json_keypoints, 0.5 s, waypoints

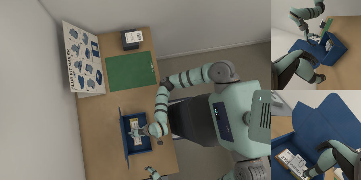R 500 -3 136, 8 0 -100, 100 0 8, 69, tips 13 -1 105, 18 80 105, 3 80 105. L 474 225 143, 47 -16 -87, -22 93 -29, 40, tips 13 -13 105, 18 -65 105, 3 -66 105. Base. Camera 516 -93 1209, -5 -15 -99, -98 18 2
{"right": {"points": [490.5, -3.7, 255.7, 455.9, -3.1, 132.6, 544.2, -3.4, 139.6], "thumb": [12.6, -1.4, 104.7], "index": [17.9, 79.9, 105.3], "middle": [3.0, 79.6, 104.8]}, "left": {"points": [418.0, 244.2, 247.6, 467.4, 252.9, 134.5, 480.9, 196.9, 152.1], "thumb": [12.8, -12.7, 104.5], "index": [17.6, -65.1, 105.4], "middle": [3.1, -66.0, 105.2]}, "base": [0.0, 0.0, 0.000]}

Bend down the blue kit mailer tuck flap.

{"right": {"points": [488.8, -3.5, 261.4, 455.2, -3.5, 137.9, 543.5, -4.1, 145.7], "thumb": [12.7, -1.1, 104.7], "index": [17.9, 79.6, 105.3], "middle": [3.0, 79.8, 104.8]}, "left": {"points": [418.3, 243.9, 247.6, 467.7, 252.6, 134.5, 481.2, 196.9, 152.0], "thumb": [12.8, -12.9, 104.5], "index": [17.5, -64.9, 105.4], "middle": [3.2, -65.4, 105.1]}, "base": [0.0, -0.1, 0.000]}
